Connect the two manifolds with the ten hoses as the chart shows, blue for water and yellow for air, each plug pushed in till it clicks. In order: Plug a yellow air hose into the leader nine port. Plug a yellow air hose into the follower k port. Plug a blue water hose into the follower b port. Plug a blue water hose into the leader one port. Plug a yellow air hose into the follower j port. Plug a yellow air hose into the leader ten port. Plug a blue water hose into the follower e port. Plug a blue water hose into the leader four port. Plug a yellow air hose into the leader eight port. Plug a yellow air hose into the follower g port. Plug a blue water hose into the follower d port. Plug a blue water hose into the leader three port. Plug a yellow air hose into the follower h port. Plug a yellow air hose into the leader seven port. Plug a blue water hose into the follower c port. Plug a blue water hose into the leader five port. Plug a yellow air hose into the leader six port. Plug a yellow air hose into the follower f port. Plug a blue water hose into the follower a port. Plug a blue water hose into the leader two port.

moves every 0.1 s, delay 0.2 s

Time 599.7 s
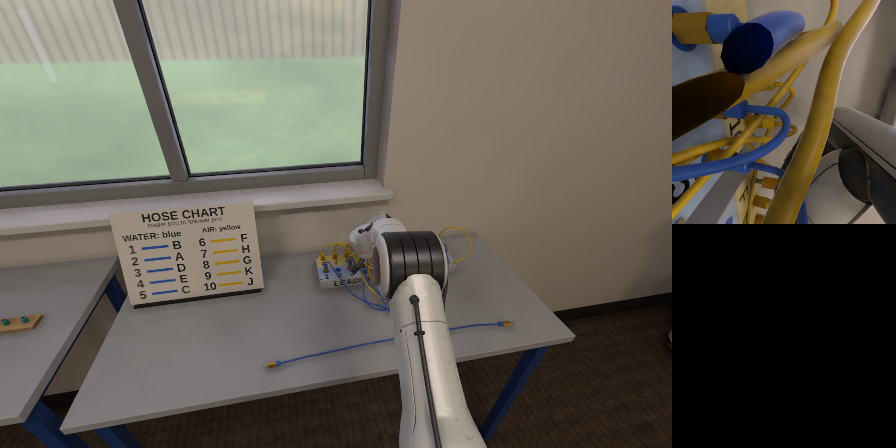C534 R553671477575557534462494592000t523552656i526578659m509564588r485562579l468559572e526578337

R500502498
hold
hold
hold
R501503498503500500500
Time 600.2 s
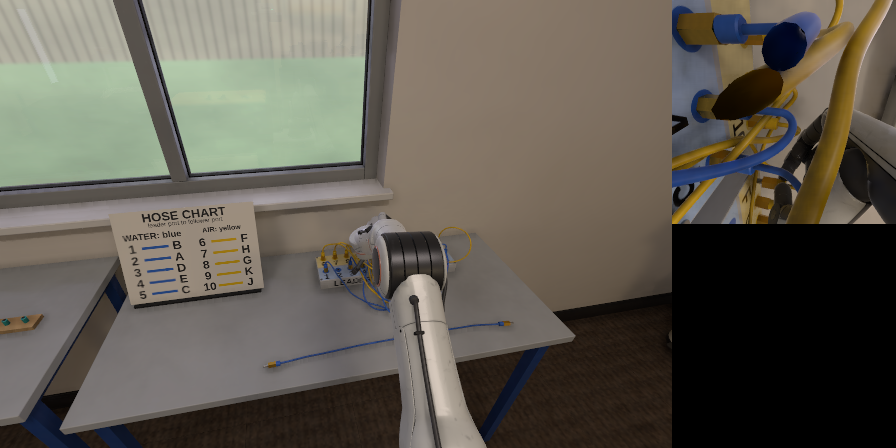C534 R553672477575557534462494592000t523552656i526578659m509564588r485562579l468559572e526579337

R501506497505500500500
R500508496504500499500
R499510497
R500510497501500499500
R500511496501500499500
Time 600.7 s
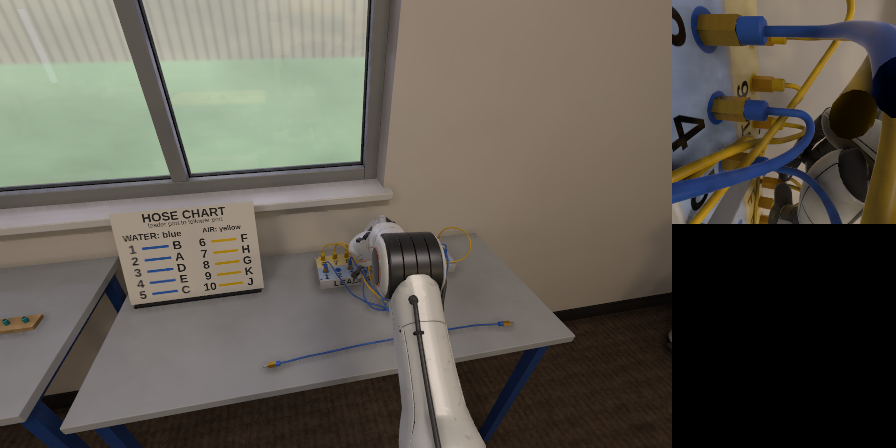C534 R553674477575555537462489592000t523552656i526578659m509564588r485562579l468559572e526579338

R500512496502500499500
R500512496502500498500
R501513497498500499500
R502512499494500501500
R503512499493500503500
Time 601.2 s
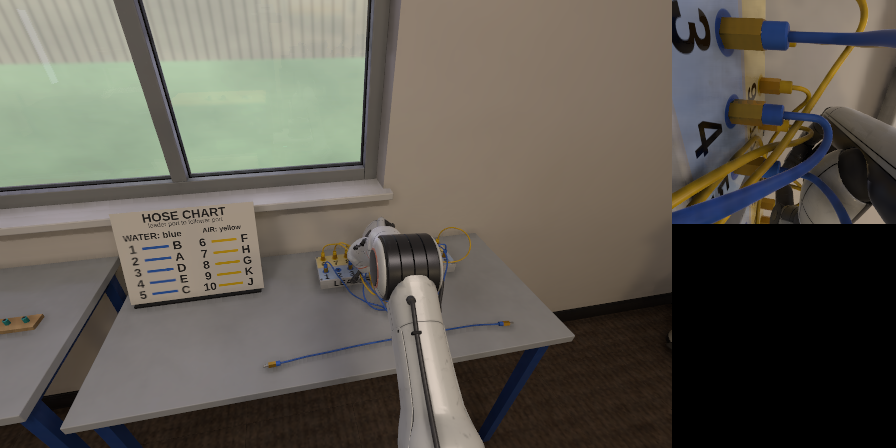C534 R552674477576552540462485591000t522552655i526578659m509564588r485562579l468559572e525580339

R503511498495500504500
R503508498498500502500
R502505498501500499500
R502501498
R502498499
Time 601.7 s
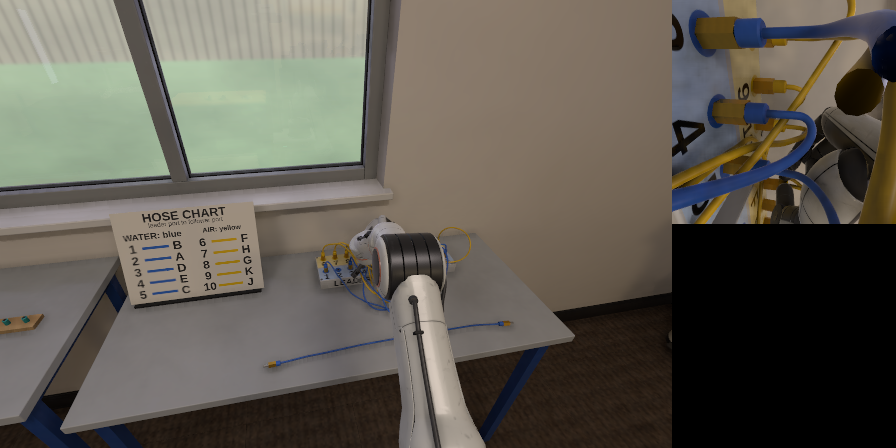C534 R553675477574557536463490592000t521553655i526579659m509564588r485562579l468559572e526580339

hold
R502498499
hold
hold
hold
